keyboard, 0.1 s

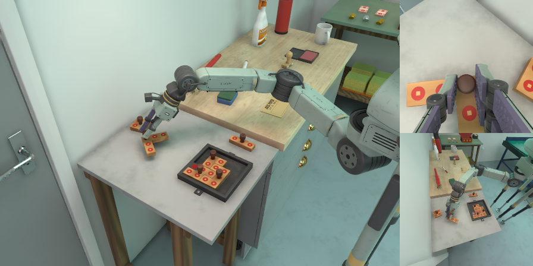R -191 779 950, -59 80 -13, -22 0 97, 21. Base. Camera 830, 0 64 77, 100 0 0

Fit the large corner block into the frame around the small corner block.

> d14 r16 s3 e4 x21
